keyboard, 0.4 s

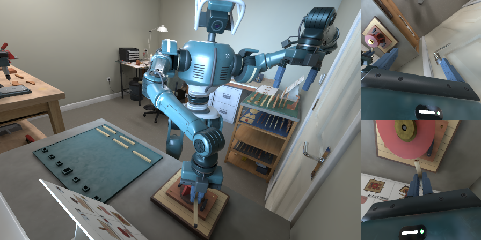R 94 439 344, 0 100 1, 100 0 -8, 9. L 418 127 595, 0 100 0, 99 0 11, 110. Base. Camera 575, 5 46 89, 99 -10 0

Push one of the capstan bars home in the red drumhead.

R> d1 r1 w9 x1
